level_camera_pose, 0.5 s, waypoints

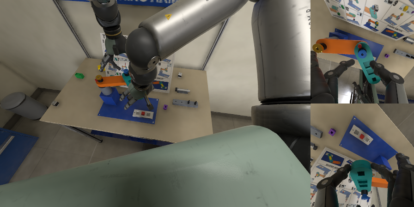R -73 432 296, -17 94 30, -86 0 -51, 48, tips 0 -37 145, 23 85 142, 0 28 146, -23 85 142. L -150 365 419, 1 100 0, 100 -1 10, 36, tips 0 28 145, 23 -103 129, 0 -26 147, -23 -102 129. Base. Camera 1482, 0 86 50, 100 0 0
R482608324483594530414500449048t500500500i500500500m500500500r500500500 L463591355501600500600499510036t500500500i500500500m500500500r500500500 B500500500

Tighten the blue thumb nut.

R481608321483594530414500449032t500504499i500505497m500498500r500506496 L462591355501600500600499510036
